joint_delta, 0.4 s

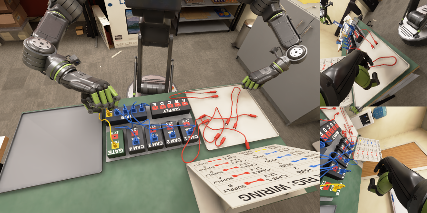R joints 74 19 -57 38 115 -57 -104, 713 -87 239, 55 30 -78, -9 95 31, 11, tips 17 29 106, 17 66 108, 6 44 74, -10 40 66, -21 39 60. L joints 37 73 -50 60 123 -75 -116, 412 521 65, 18 3 -98, -11 99 1, 13, tips 17 -27 106, 17 -67 108, 6 -44 74, -10 -40 66, -22 -39 59. Torso joints 432. Base. Camera 940 67 625, -57 1 -82, -5 100 5

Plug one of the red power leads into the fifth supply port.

R500500500500500500500501t500500500i500500500m500500500r500500500l500500500 L480539477573542674621501t500500500i500500500m500500500r500500500l500500500 B500500500
